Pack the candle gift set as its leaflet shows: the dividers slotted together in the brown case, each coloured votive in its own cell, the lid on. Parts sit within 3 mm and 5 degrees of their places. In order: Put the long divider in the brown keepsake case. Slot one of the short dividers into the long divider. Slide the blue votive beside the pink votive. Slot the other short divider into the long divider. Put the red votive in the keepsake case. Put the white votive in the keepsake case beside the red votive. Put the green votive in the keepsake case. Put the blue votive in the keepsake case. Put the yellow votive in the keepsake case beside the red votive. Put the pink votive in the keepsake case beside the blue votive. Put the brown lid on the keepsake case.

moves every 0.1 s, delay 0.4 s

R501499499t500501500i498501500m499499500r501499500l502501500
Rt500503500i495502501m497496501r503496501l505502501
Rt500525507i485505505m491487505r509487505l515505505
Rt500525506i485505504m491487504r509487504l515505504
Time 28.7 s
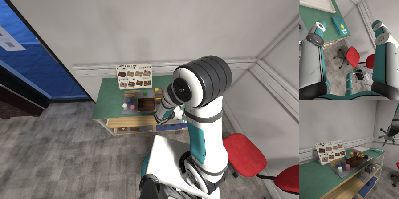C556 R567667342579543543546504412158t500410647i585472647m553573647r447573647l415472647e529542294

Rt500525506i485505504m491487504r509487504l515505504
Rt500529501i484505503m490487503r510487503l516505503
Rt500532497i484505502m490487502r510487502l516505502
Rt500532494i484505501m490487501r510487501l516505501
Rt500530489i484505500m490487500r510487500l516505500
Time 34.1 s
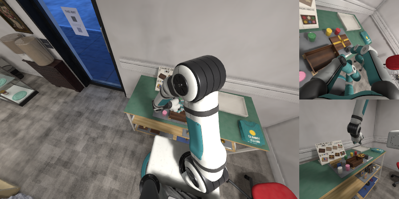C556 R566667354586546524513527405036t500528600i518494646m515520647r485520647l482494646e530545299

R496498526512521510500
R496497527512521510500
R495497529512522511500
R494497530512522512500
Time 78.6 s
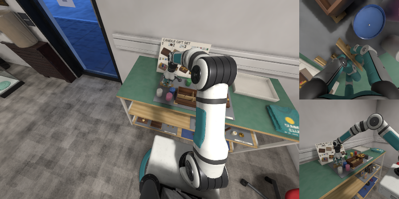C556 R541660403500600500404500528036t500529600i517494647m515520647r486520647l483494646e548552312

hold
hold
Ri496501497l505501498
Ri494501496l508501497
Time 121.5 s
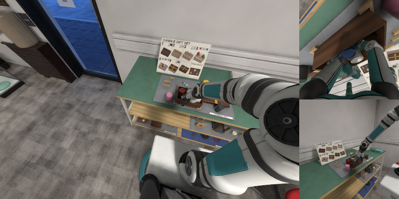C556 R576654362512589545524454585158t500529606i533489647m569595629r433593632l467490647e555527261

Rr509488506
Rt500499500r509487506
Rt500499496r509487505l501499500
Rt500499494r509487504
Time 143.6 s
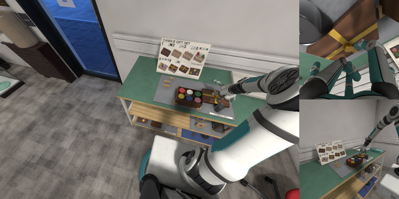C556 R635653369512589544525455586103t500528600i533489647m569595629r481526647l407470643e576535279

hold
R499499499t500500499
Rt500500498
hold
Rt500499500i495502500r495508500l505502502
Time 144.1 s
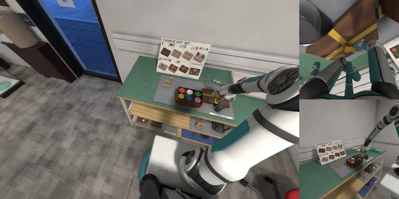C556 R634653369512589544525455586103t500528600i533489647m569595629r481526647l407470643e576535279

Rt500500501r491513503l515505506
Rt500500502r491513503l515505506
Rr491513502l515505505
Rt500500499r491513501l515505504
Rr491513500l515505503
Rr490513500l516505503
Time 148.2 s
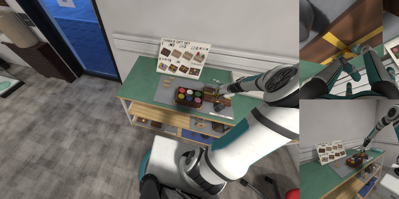C556 R635653372512589544525455586158t500528600i520494648m569595629r431595629l480494648e577536282

R450486497
R446495497
R445499496
R446503496
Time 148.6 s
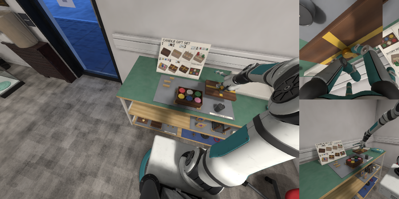C556 R630634372513589544525454585158t500528600i520494648m569595629r431595629l480494648e568531272

R447506496
R448512496
R452516496
R463515497
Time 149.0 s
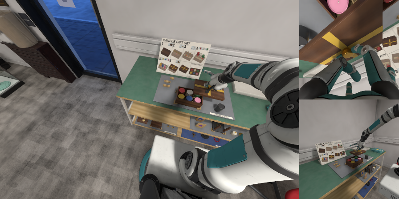C556 R604631371513589544525454585158t500528600i520494648m569595629r431595629l480494648e559528263

R476512498
R488507498
hold
hold
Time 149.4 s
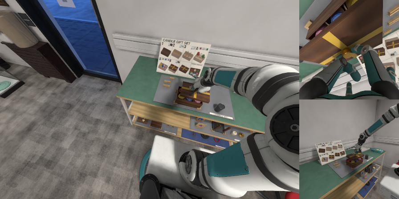C556 R583637369513589544525454585158t500528600i520494648m569595629r431595629l480493648e555527258

hold
hold
hold
R502498499
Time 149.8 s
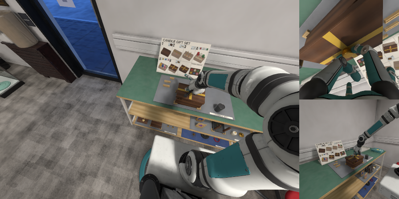C556 R578640369513589544525454585158t500528600i520494648m569595629r431595629l480493648e554527259

hold
hold
hold
R501504499500498499500
R500508499500496499500
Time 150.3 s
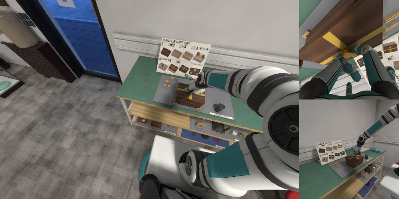C556 R578640369512589544525455586158t500528600i520494648m569595629r431595629l480493648e554527259

R500509498
R501508499
R501508499
R501508499
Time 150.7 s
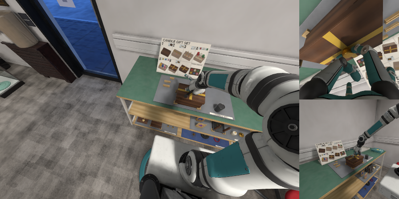C556 R578641369512589544523454586158t500528600i520494648m569595629r431595629l480493648e554527259

R500507498
R500505498
hold
R501500499
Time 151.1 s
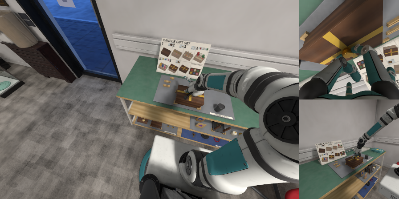C556 R578645369512589544521454586158t500528600i520494648m569595629r431595629l480493648e555527262

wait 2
Ri506498500l494498500
hold
Ri506498500
Ri507498500l493498500
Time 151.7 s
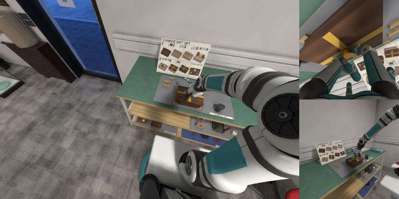C556 R578647369512589544521454586158t500528600i520495648m569595629r431595629l480494648e555528263

Rt500500499i505498500l495498500
Rt500500498i503498499
Rt500500499l499499499
hold
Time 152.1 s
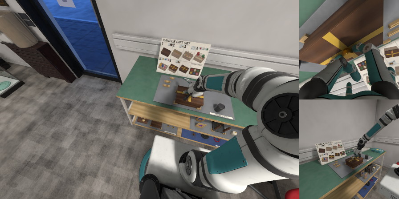C556 R578648369512589544521454586158t500528600i525493648m569595629r431595629l475492648e555528263

Rt500500502
hold
Rl499500500
hold
R500498499t500490515i506498500m481474517r518475517l493498500
R500488497t500462538i509496500m457441519r541444519l490497500
R500476494t500431544i512496500m461447516r540446515l488496500
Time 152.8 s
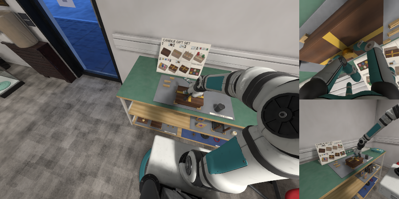C556 R578647369512589544521454586158t500528600i529491647m569595629r431595629l472491646e555528263

R499464492t500436531i512496500m475465503r526464503l488496500
R499457491i512496500m493491497r508489498l488496500
R499453492t500476502i512496500m501502498r498502499l488496500
R499454494t500484500i512496500m505507499r495507499l488496500
R500463495t500485500i512496500m507509500r493509500l489496500
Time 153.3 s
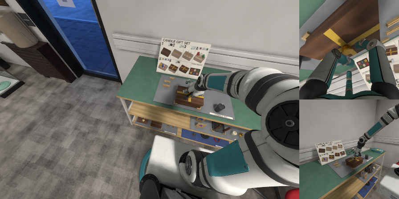C556 R578642368512589544521454586071t500496635i536488647m537551649r462552649l463488646e554527259

R500475497t500487500i512496500m507509500r493510500l489496500
R501488498t500488500i512496500m507510500r493510500l489496500
Rt500488500i511496500m507510500r493510500l488496500
R501499500t500489500i511496500m507510500r493510500l488497500
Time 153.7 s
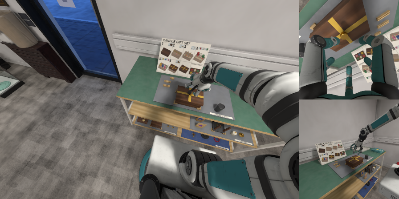C556 R577623365512589544521454586089t500448647i550484647m531543647r469543647l449484647e552527245

Rt500489500i511496500m507510500r493510500l488497500
Rt500489500i511497500m507509500r493510500l489497500
Rt500489499i511497499m507509499r493509499l489496499
Rt500491500i511497499m507509499r493509499l489496499
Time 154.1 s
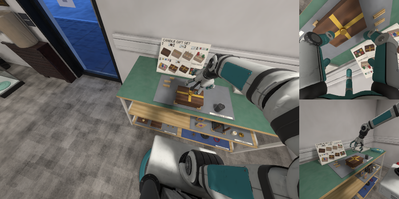C556 R577616364512589544521454586119t500432647i564479647m539554647r461554647l436479647e551527242

Rt500492500l492497500
Ri505498500m503504500r497504500
hold
hold
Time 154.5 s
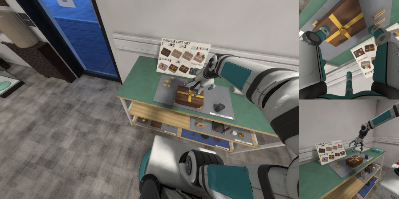C556 R577616364512589544521454586147t500418647i577475647m548566647r452566647l423475647e551527242

hold
hold
hold
hold
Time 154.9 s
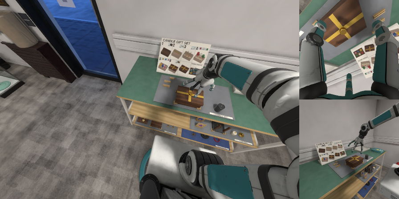C556 R577616364512589544521454586158t500410647i586472646m553573646r447573646l414472647e551527242

hold
hold
hold
hold
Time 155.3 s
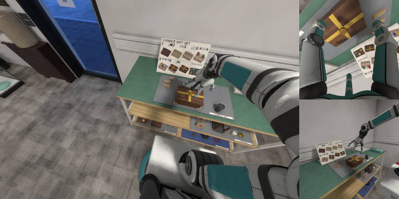C556 R577616364512589544521454586158t500410647i586472647m553573647r447573647l414472647e551527242

hold
hold
hold
hold
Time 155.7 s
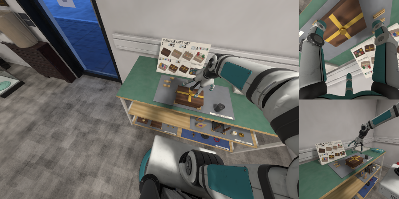C556 R577616364512589544521454586158t500410647i586472647m553573647r447573647l414472647e551527242

done
